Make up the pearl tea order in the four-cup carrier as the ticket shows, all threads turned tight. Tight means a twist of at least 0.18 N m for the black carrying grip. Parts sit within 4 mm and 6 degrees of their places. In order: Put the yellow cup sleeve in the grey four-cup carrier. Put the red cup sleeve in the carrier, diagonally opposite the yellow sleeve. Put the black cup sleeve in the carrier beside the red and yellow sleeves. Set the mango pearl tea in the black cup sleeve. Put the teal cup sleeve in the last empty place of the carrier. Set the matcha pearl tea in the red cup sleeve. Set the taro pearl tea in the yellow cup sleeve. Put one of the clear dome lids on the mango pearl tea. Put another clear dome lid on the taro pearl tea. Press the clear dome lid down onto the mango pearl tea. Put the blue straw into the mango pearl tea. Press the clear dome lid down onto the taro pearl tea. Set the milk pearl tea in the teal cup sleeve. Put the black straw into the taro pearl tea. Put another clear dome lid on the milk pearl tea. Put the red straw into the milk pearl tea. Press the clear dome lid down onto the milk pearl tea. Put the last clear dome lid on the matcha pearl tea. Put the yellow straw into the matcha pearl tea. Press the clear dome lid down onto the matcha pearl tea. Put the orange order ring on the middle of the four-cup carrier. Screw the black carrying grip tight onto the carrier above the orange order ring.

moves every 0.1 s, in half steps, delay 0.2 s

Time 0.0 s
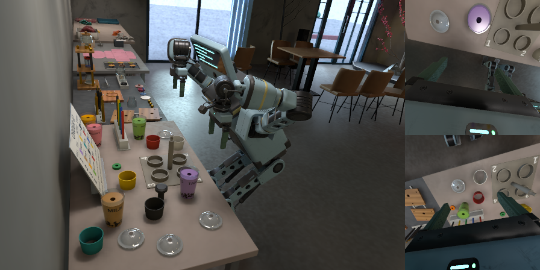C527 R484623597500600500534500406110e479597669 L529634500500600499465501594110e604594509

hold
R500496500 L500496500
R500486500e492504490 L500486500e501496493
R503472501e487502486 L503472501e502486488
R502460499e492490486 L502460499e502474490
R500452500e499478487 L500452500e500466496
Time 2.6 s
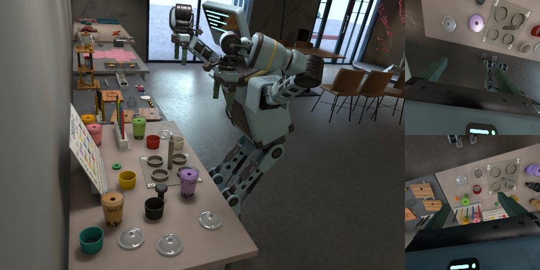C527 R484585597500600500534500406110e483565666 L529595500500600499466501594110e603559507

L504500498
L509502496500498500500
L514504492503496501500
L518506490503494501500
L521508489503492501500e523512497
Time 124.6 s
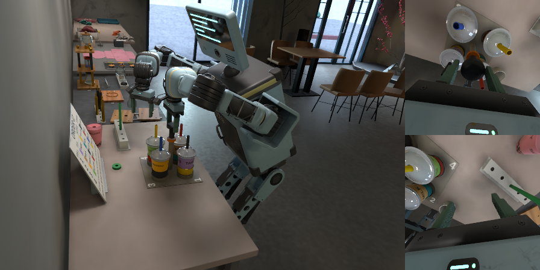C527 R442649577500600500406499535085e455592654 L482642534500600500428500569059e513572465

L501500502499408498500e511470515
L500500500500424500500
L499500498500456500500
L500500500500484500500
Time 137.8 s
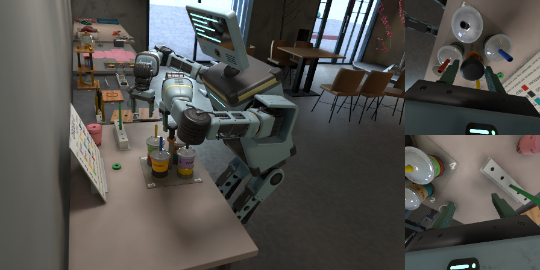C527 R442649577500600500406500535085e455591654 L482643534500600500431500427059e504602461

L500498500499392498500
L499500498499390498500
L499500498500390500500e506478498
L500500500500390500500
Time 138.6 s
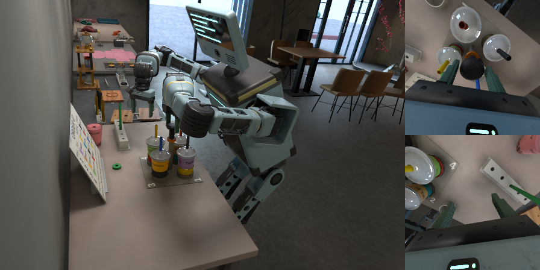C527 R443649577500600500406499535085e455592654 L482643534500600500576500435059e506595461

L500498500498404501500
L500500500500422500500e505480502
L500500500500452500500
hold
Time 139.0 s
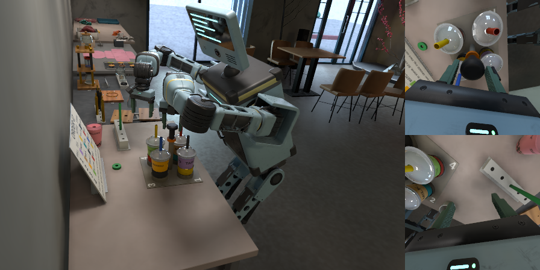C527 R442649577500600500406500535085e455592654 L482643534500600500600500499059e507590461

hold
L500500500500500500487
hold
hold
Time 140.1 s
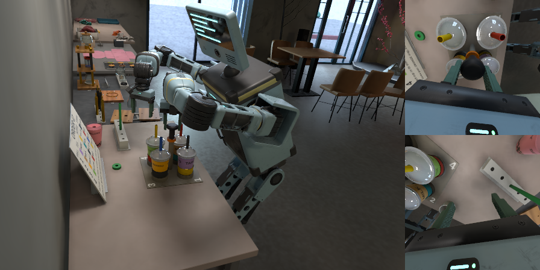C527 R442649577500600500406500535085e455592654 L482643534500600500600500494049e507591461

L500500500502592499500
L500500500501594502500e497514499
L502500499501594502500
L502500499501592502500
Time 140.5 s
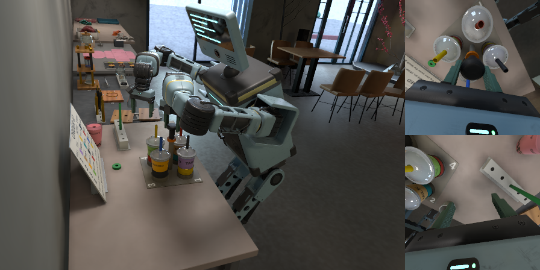C527 R442649577500600500406500535085e455592654 L482643534500600500576500435049e506594461

L502500499500592500500e497514499
L502500499500592500500
L502500499502582499500
L502500499502570499490e499512498
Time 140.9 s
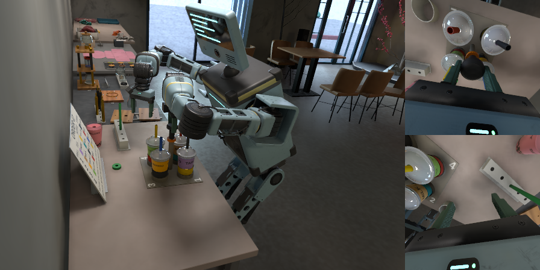C527 R442649577500600500406500535085e455592654 L482643534500600500510500400049e505598461

L502500499501554502490
L502500499501538502500
L501500497500524500500
L501500497500516500500
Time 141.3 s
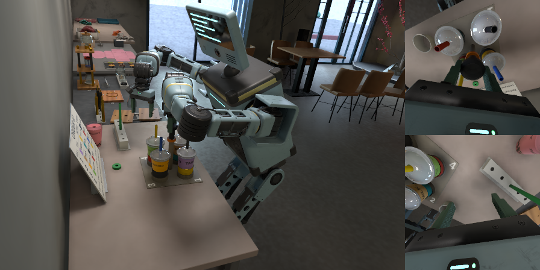C527 R442649577500600500406500535085e455591654 L482643534500600500469500405049e505600461

hold
L501500497500504500500
hold
hold
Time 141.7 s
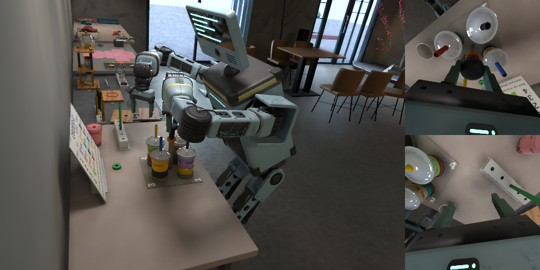C527 R442649577500600500406500535085e455591654 L482643534500600500462500407049e505600461

L501500497500520500507
L501500497500542500500
L501500497500556500500e501502497
L501500497500562500500
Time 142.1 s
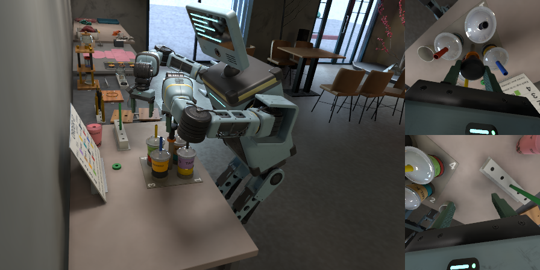C527 R442649577500600500406500535085e455591654 L482643534500600500449500414049e505601462

L501500497502560499500
L499500498503554501490
L500500500501546502500
L499500498500538500500
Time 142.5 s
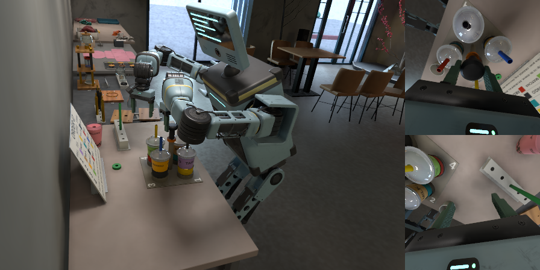C527 R443649577500600500406500535085e455591654 L482643534500600500417500444049e504602462

L499500498500530500500
L499500498500522500500
hold
L499500498500510500500
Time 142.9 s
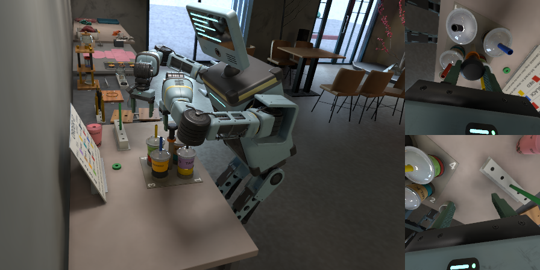C527 R443649577500600500406499535085e455591654 L482643534500600500410500456049e504603462

hold
hold
L499500498500508500532
hold
L499500498500506500500
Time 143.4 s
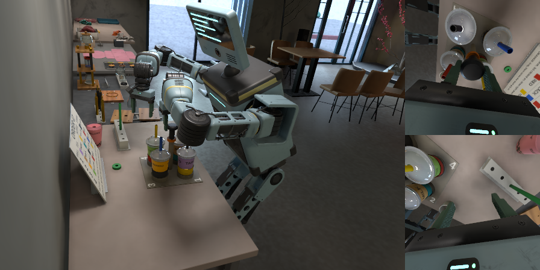C527 R443649577500600500406499535085e455591654 L482643534500600500409500458051e504603462

hold
hold
hold
L503490501
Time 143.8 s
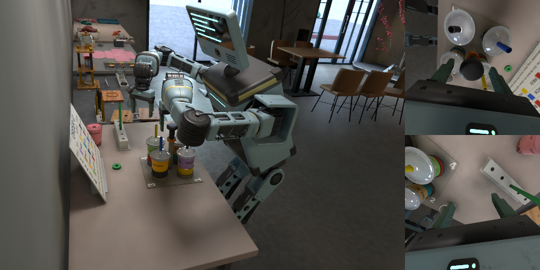C527 R442649577500600500406499535085e455591654 L482643534500600500408500460080e504603462

L503468501
L494452492500494500500e506466498
L484448477500482500500
L475458461500472500500
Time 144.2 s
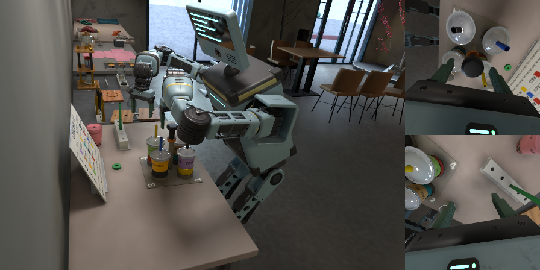C527 R443649577500600500406500535085e455591654 L482636533500600500410500457080e505600462

L471476451500466500500
L470490450500462500505
L468496450500462500500
L468498450500462500500
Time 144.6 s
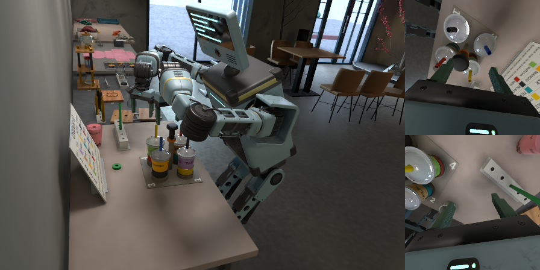C527 R442649577500600500406499535085e455591654 L476631524500600500421500438080e508597457

L468502449500464500500
L469504448497464499500e517494480
L470504450497462499500
L468500450500462500500
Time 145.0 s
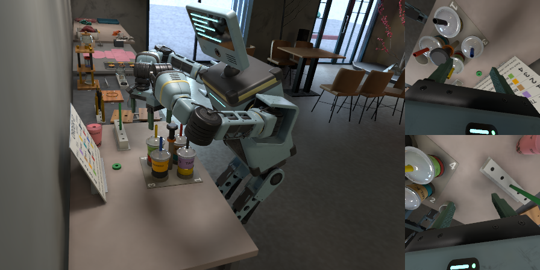C527 R442649577500600500406500535085e455591654 L470632513500600500441500419085e512597452

L468502450501464502500
L468504450500464500500
L468504450500464500500
L468502450498462501500
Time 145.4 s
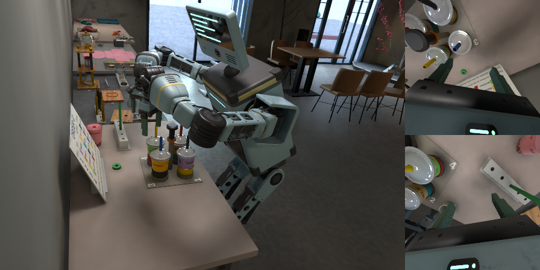C527 R443649577500600500406499535085e455591654 L463632502500600500466500406085e515597449

L470502450498462501500
L470502450500464500500
L471504451500466500500
L474504459500470500500e502492499
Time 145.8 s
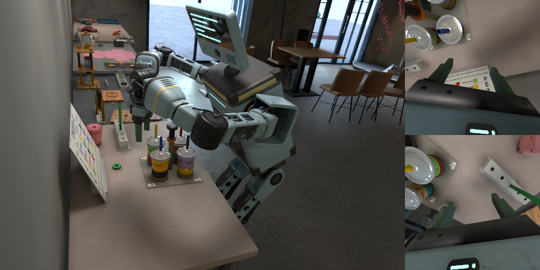C527 R442649577500600500406499535085e455591654 L456632491500600500493500400085e516598447

L481502471500478500500e504492498
L489498483498486501500
hold
hold
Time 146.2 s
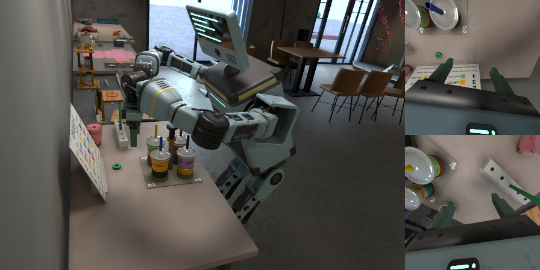C527 R443649577500600500406500535085e455591654 L452633484500600500511500401085e517597447

L500500500
hold
hold
hold
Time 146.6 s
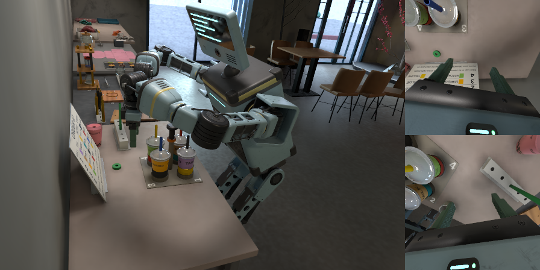C527 R442649577500600500406499535085e455591654 L452633484500600500511500401085e516597447

hold
hold
hold
hold
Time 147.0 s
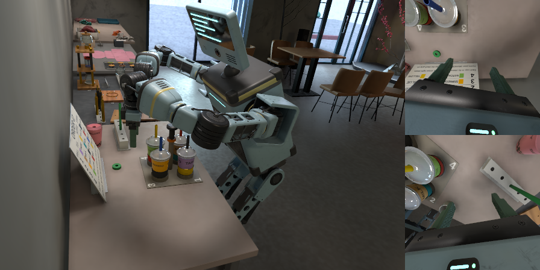C527 R442649577500600500406499535085e455591654 L452633484500600500511500401085e516597447

done
